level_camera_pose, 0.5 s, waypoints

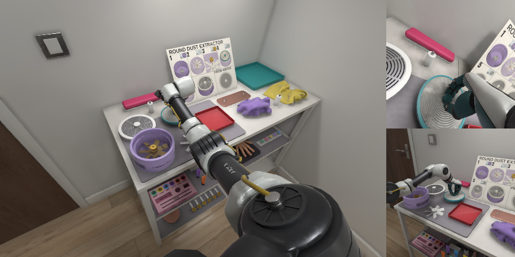R -64 575 717, 1 100 0, -30 0 95, 15, tips 15 33 124, 24 64 125, 7 63 125, -10 42 56, -22 42 51. Base. Head -47 42. Camera 1425, 3 70 72, 100 -4 0
R484644429501600500470500595015t500500500i500500500m500500500r500500500l500500500 B500500500 E500500

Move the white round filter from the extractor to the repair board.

R484648429501600500471500596020t500496500i500504500m501503500l501499501 E501500
